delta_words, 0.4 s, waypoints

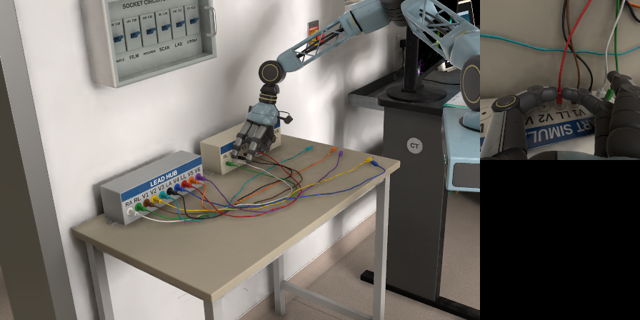R 16 763 1890, -23 96 -18, -56 -27 -78, 5, tips 0 -16 157, 30 95 176, 0 12 160, -30 94 177. Base. Camera 799, -2 38 92, 100 6 0

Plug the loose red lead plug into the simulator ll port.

R left 4 away 3 cw 1 close 2t500499500i500500500m500500501r500500500 B500500500
